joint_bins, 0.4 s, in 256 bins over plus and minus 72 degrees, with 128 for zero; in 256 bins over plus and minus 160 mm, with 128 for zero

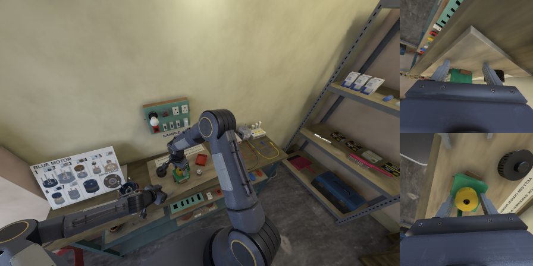R joints -15 53 -5 91 -23 43 88, 505 -98 788, 0 0 -100, 85 53 0, 62. L joints 40 80 49 119 -142 36 54, 451 13 737, 42 -53 -73, 78 62 0, 76. Torso joints 477. Base. Camera 49 -32 1498, 68 -29 -67, -39 -92 0

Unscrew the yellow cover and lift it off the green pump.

115 130 108 128 152 125 195 143 128 128 128 128 128 128 128 176 127 128 128 128
